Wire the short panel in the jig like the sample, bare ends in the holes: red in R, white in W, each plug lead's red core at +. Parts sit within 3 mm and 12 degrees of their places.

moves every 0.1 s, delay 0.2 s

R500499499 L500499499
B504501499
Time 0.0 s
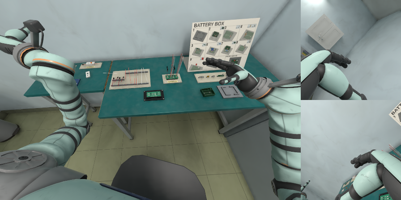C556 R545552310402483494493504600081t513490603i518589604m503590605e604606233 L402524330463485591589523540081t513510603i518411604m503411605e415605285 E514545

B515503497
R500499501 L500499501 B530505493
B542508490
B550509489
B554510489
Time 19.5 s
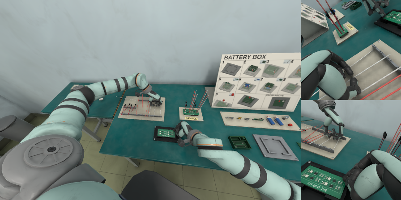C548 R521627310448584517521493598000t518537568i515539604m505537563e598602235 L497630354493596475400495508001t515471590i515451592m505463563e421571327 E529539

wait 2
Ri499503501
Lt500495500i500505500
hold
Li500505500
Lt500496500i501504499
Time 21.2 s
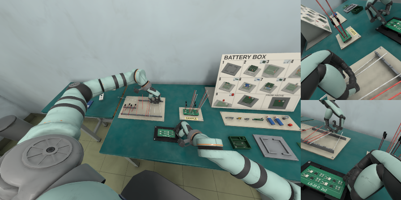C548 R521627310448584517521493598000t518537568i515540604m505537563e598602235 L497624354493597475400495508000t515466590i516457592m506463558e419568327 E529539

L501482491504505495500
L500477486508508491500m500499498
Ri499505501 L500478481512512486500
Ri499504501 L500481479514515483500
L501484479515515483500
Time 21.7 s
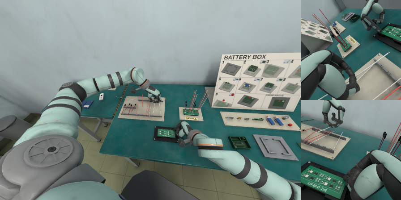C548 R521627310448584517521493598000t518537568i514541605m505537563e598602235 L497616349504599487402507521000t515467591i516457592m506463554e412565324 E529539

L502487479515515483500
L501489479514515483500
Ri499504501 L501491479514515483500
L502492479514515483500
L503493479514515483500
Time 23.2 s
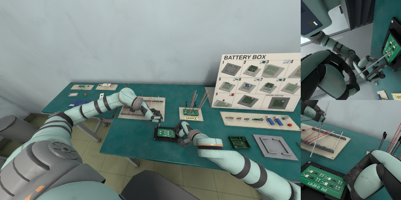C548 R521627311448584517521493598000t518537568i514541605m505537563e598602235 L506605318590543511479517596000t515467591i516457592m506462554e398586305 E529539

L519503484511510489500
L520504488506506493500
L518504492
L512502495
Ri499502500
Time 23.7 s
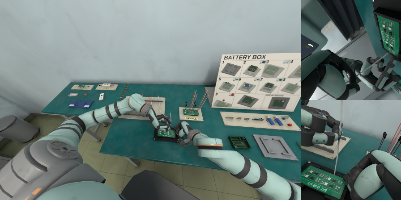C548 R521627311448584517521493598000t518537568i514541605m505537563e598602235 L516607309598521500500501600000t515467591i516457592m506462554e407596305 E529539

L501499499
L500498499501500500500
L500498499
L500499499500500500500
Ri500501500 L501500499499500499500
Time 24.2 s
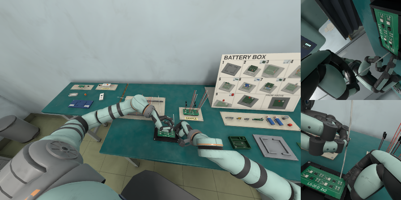C548 R521627311448584517521493597000t518537568i514541604m505537563e598602235 L518607309598521500500500600000t515467591i516457592m506462554e409597306 E529539

L501502499497500498500
Ri500500501 L501503499497500498500
L501502498
hold
Ri500499500
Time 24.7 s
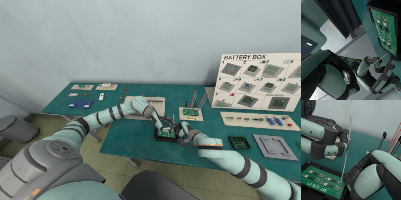C548 R521627311448584517521493597000t518537568i514541605m505537563e598602235 L519608309598519499500503600000t515467591i516457592m506462554e410599305 E529539

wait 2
Ri499500500 L500500499
L500502499
L500502499
L500502499
hold
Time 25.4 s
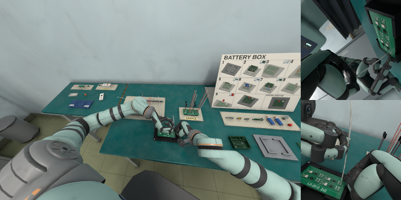C548 R521627311448584517521493597000t518537568i514540605m505537563e598602235 L519609308598519499500503600000t515467591i516457592m506462554e410599304 E529539

hold
hold
Lt500498499i500502499
Lt501500500i500501500
Lt500501500i500499500
Lt500502500i500498500
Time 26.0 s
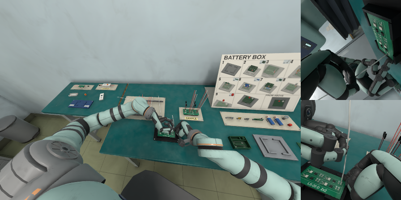C548 R521627311448584517521493597000t518537568i514540605m505537563e598602235 L519610309598519499500503600000t514466590i516457592m506462554e410599304 E529539

Lt500503500i500497500
Lt500504500i499494500m500501503
Lt500502500m500500505
Ri499501500 Lt500501500m500500505
Lm500500505
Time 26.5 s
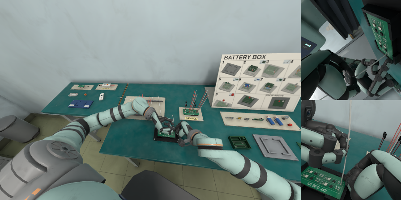C548 R521627311448584517521493597000t518537568i514540605m505537563e598602235 L519610308598519499500503600000t515470591i516452592m506463556e410599304 E529539

hold
Ri499502501 L493498502
Ri499502501 L478497507m500500501
Ri499503501 L471497515497497502500
L475498524493493507500
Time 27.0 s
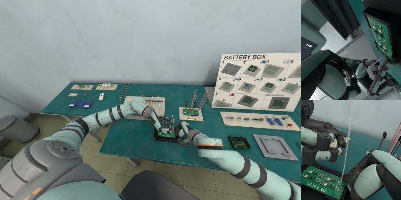C548 R521627311448584517521493598000t518537568i515539604m505537563e598602235 L516610310598519500500503600001t514470591i515450592m506463561e409599304 E529539

R500500499 L482498527489489511500
L490498525485485514500
L495498521484483515500
L497498519484483515500
L498498518484483515500
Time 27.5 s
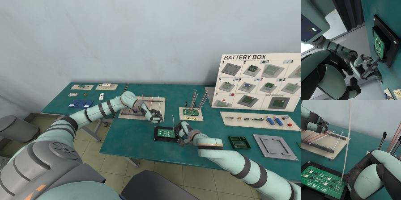C548 R521627311448584517521493598000t518537568i514540605m505537563e598602235 L505610324590541515475523594001t514470591i515450592m506463562e400590303 E529539

L500499517483483515500e498486508
L501499517483483516500e500485511
L501499518484482516500e502480514
L502500517484482516500
L502500517483483515500
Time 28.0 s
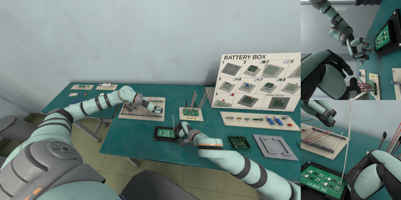C548 R521627311448584517521493597000t518537568i514540605m505537563e598602235 L504611334569568523441536573001t514470591i515450592m506463562e398583307 E529539

L502501517483483515500
L503502517483483516500
L504502517483483516500
L504503518484483516500
L504504518484483516500
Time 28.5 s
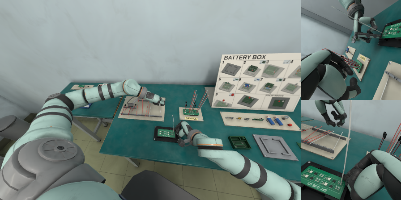C548 R521627311448584517521493597000t518537568i514540605m505537563e598602235 L505614344539591515413531537001t514470591i515450592m506463562e403571317 E529539

L505505518483482515500
L506506516485484514500
L505506513488487512500
L504506510490490510500
L503505507493492507500
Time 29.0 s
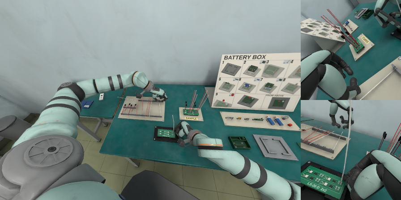C548 R521627311448584517521493597000t518537568i514540605m505537563e598602235 L506618354510599493401510501001t514470591i515450592m506463562e414565325 E529539

L503502504497495504500
L501500500
L500499499500500500500
hold
hold
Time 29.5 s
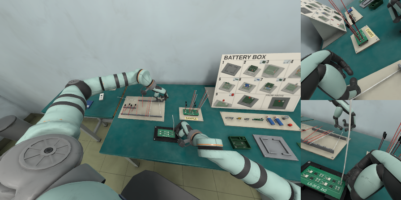C548 R521627310448584517521493597000t518537568i514540605m505537563e598602235 L507620356502599484400501491001t514470591i515450592m506463562e420565328 E529539

L497504499
L494511498
L494515498
L495517498
L496514499
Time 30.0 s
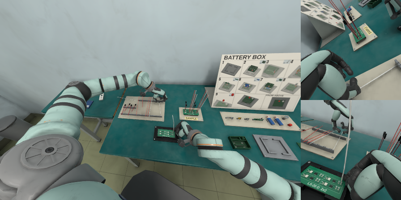C548 R521627311448584517521493598000t518537568i514540605m505537563e598602235 L505624356502599484400501491001t514470591i515450592m506463562e419566327 E529539

L498511499
L500507499
L500504498
L500502498
L500501499
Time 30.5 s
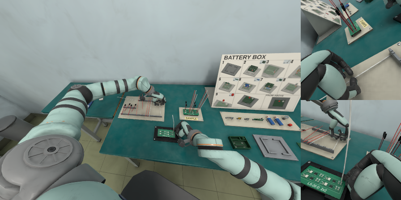C548 R521627311448584517521493598000t518537568i514540605m505537563e598602235 L504631356502599484400501491001t514470591i515450592m506463562e419570326 E529539

hold
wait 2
Lt500495500i500505500
hold
Li501505500
Lt500496500i501505499
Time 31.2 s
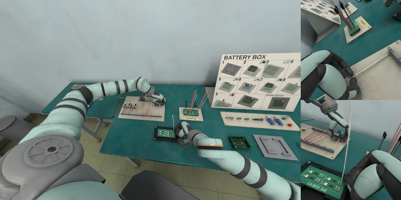C548 R521627311448584517521493598000t518537568i514540605m505537563e598602235 L504632356502599484400501491000t514470591i515451592m506463562e419570326 E529539

L501496499t500500499i500502499
L501492499t501498498i501503498m500500499
L500487499t501497498i501504498m500500497
L500481499
L500482499m500500497
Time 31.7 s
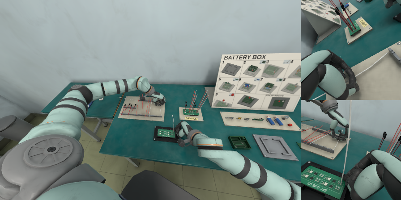C548 R521627311448584517521493598000t518537568i514540605m505537563e598602235 L504630356502599484400501491000t514466590i516456592m506463562e419570326 E529539

L500490499m500500497
hold
Lt500496498m500500497
hold
L500491495
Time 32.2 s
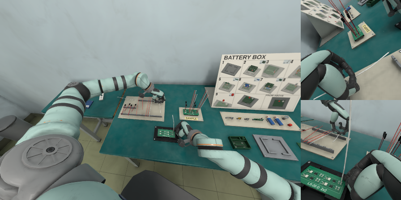C548 R521627311448584517521493597000t518537568i514540605m505537563e598602235 L504625356502599484400501491000t515466591i517456592m506463557e418567327 E529539

L500479488
L499472479502502498500
L498471470507506494500
L497475467511509490500
L497482470514512487500
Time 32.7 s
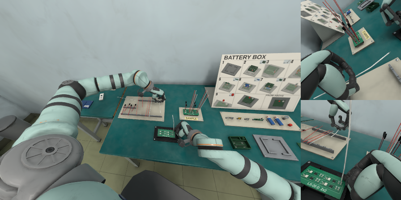C548 R521627310448584517521493598000t518537568i514540605m505537563e598602235 L504618351503599486400502492000t515466591i517456592m506463555e414563326 E529539

L498488474516513486500
Ri500501500 L498491475517513485500
L499492476516514485500
L499493478516514485500
L499495478517514485500
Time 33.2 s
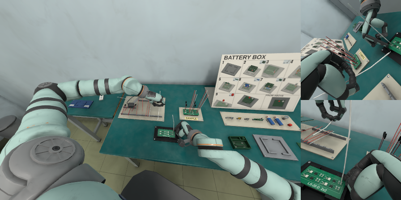C548 R521627311448584517521493598000t518537568i514540605m505537563e598602235 L503609337526596510405525517000t515466591i517456592m506463555e401559318 E529539

Ri499500500 L500496478517514485500
L501497479517514485500
L501498481517513486500
Ri500499500 L502498481517513485500
L502499482517514485500
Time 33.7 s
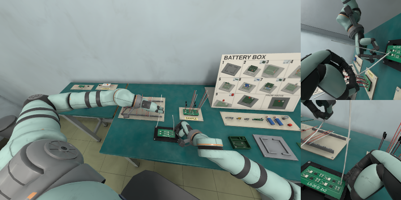C548 R521627311448584517521493598000t518537568i514540604m505537563e598602235 L504606325560575528425539554000t515466591i517456592m506463555e392570307 E529539

L503499483518514485500
Ri500501500 L504499483518514485500
L505501483518514485500
L507501484517513485500
Ri499501500 L509502484517513485500
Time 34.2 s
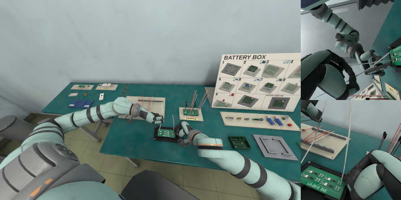C548 R521627311448584517521493598000t518537568i515540604m505537563e598602235 L506605316583547530451535580000t515466591i517456592m506463555e392588296 E529539

L510503485518514486500
L512503487516513487500
L513503490513510489500
L513503493510507492500
L514503495506504496500
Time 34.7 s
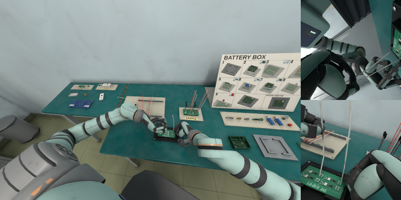C548 R521628311448584517521493597000t518537568i515538604m505537563e598602235 L511606308598514516482516597000t515466591i517456592m506463555e400601292 E529539

L511502497502502499500
Ri499503501 L505500498
hold
Ri499504501
Ri499505501
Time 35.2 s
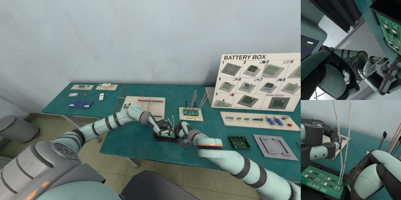C548 R521628311448584517521493598000t518536568i515538604m505537563e598602235 L517607306599505510490508599000t515466591i517456592m506463555e406605294 E529539

hold
hold
Ri499506502 L500499500
hold
hold
Ri499506501
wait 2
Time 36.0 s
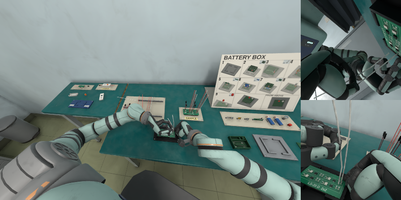C548 R521627311448584517521493598000t518537568i514541605m505537563e598602235 L517607306599505510490508599000t515466591i517456592m506463555e406605294 E529539

hold
Ri499506502 L501501498
L501502497500500499500
L501502497
Ri499504501 L501501498
hold
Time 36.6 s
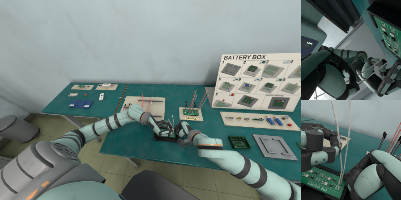C548 R521627311448584517521493598000t518537568i514541605m505537563e598602235 L517608306599504510490508599000t515466591i517456592m506463555e406605294 E529539

hold
L500500499
L500501499
L500502499
Ri499503501 L500502499
L500501499
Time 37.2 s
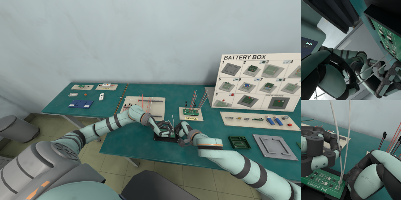C548 R521627311448584517521493598000t518537568i514541605m505537563e598602235 L517609306599504510490508599000t515466591i517456592m506463555e406606293 E529539

hold
hold
hold
Ri499502500 L500496499
L500494499
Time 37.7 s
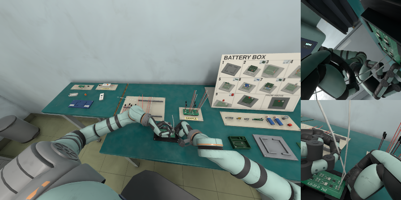C548 R521627311448584517521493598000t518537568i514541605m505537563e598602235 L517610306599504510490508599000t514466591i517456592m506463555e407606293 E529539

L499493500
L499493500500500499500
Ri500501500 L499495499
L499496499
L499497499
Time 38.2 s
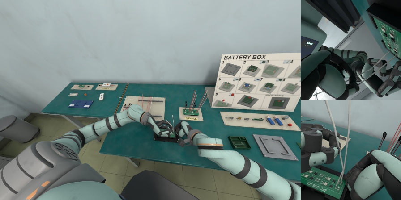C548 R521627311448584517521493597000t518537568i514542605m505537563e598602235 L517608306599504510490508599000t514466591i517456592m506463555e406606293 E529539

Ri500500501
hold
hold
Ri500499500 L493497501
Ri499500500 L486495505499500501500
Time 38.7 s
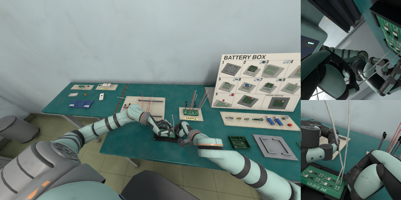C548 R521627311448584517521493597000t518537568i515541605m505537563e598602235 L516607306599503510490508599000t514466591i517456592m506463555e406605293 E529539

L483493512499500503500
L484492518499500504500
L490494523499501505500t502496498i500504497m500499499
L497496526499501505500
L501497528499500505500
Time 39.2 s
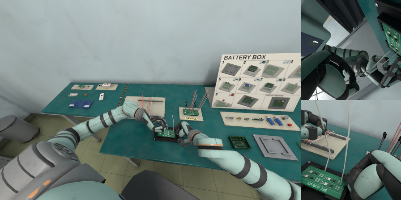C548 R521627311448584517521493597000t518537568i514541605m505537563e598602235 L509605311599507510490509599000t514466591i517456592m506463555e401601295 E529539

L505498527499500506500
L508500526498500506500e517496520
L509501526499500506500e519497519
L511503524499501506500
L512504522499500507500
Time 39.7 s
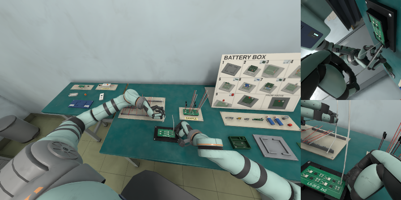C548 R521627311448584517521493597000t518537568i514540605m505537563e598602235 L510605326598518508490511599000t515466591i516456592m506462554e407596305 E529539

L511506518499500507500
L509507513499500505500
L506506507499500504500
L503505502
L501505500500500502500
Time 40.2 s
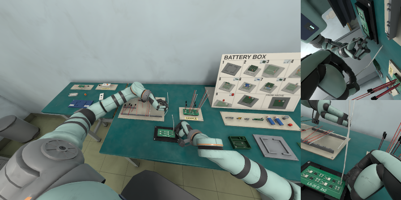C548 R521627311448584517521493597000t518537568i514540605m505537563e598602235 L516609338595529506490512599000t515466591i516456592m506462554e417593314 E529539

L500505499
L500505499
L500505499
L499503499
L498502499
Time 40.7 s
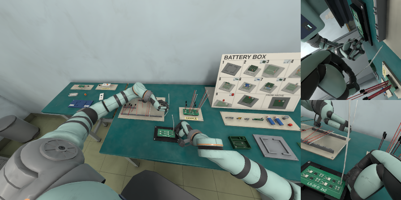C548 R521627311448584517521493597000t518537568i514540605m505537563e598602235 L516613339595532506490513599000t515466591i516456592m506462554e418593314 E529539

L498500500
hold
hold
hold
L499498499
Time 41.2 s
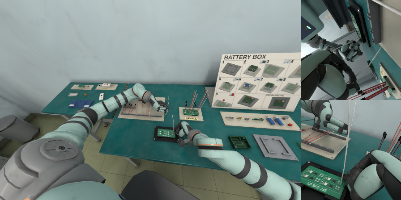C548 R521627311448584517521493597000t518537568i514540605m505537563e598602235 L516614339595532506490513599000t515466591i516456592m506462554e418594314 E529539

L498498499
L497498498
L497498498
L497498498t501497498
L497497498
L498497498
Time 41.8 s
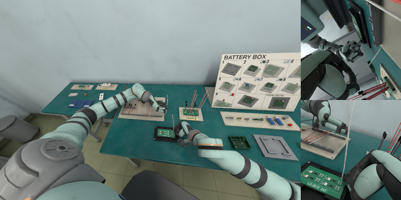C548 R521627310448584517521493597000t518537568i514540605m505537563e598602235 L514614339595532506490513599000t515466591i516456592m506462554e417593314 E529539

L498497498
L497498498
L497498498
L497498499
L497498499
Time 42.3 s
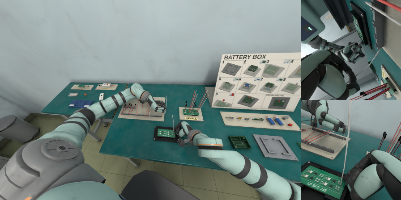C548 R521627311448584517521493597000t518537568i514540605m505537563e598602235 L513613338595532506490512599000t515466590i516457592m506462554e415593313 E529539

L497498498
L498498498
L500496498
L502492498
L501483499
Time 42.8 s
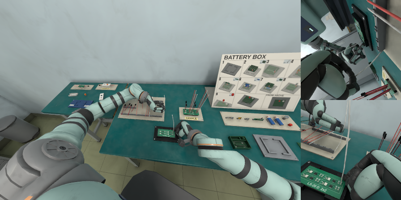C548 R521627311448584517521493597000t518537568i514540605m505537563e598602235 L511613338595532506490513599000t515466590i516457592m506462554e414592313 E529539

L499476499
L498483499
L499494499500500499500
hold
hold
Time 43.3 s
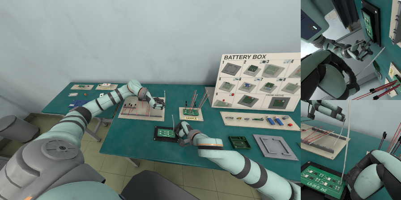C548 R521627310448584517521493597000t518537568i514540605m505537563e598602235 L511606338595532506490512599000t515466590i516457592m506462554e412590314 E529539

Ri500500499 L504500500501501499500
L507502500503503499500
Ri500499500 L507504501505505498500
Ri500500501 L507505501507506497500
Ri499504502 L506505501507506497500
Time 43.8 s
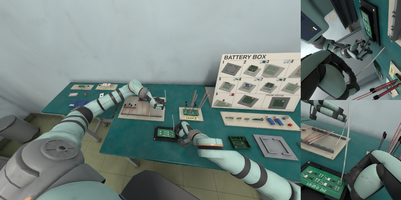C548 R521627311448584517521493597000t518537568i515540604m505537563e598602235 L513606338595530504492511599000t515466590i516457592m506462554e414590314 E529539

Ri500501500 L504505501507506497500
L503504501506505497500
Ri500501500 L502504500505504498500
Ri499502501 L501502499504503498500
Ri499504502 L500502499502502499500t500496499
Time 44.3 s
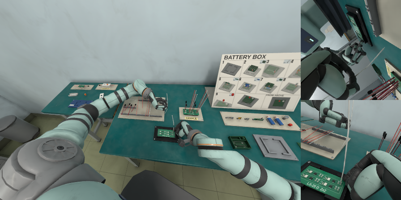C548 R521627311448584517521493597000t518537568i515539604m505537563e598602235 L515610339597524497504499600000t515466590i516457592m506462554e420590317 E529539

Ri499503501 L499504499
Ri499502500 L499505499
L499505499
L500503499
Ri499501501 L500500499
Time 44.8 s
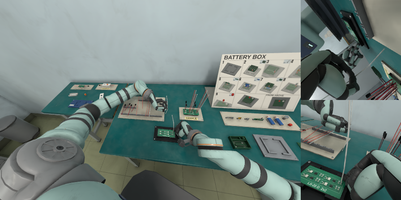C548 R521627310448584517521493598000t518537568i515539604m505537563e598602235 L515613339597522494507495600000t515466591i516456592m506462554e421591318 E529539

hold
Ri499503501
Ri499502501
Ri499503501
Ri499502501 L499498499
L498498499
